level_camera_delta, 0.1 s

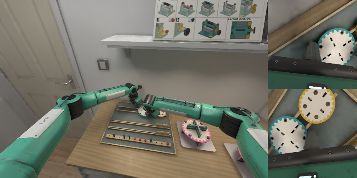R 135 592 523, 19 93 30, 68 9 -72, 0. L 43 592 631, 33 93 14, 63 -10 -77, 0. Base. Camera 615, 0 55 83, 100 0 0

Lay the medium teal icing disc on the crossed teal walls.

R497500503 L503500496500500500501 B500500500
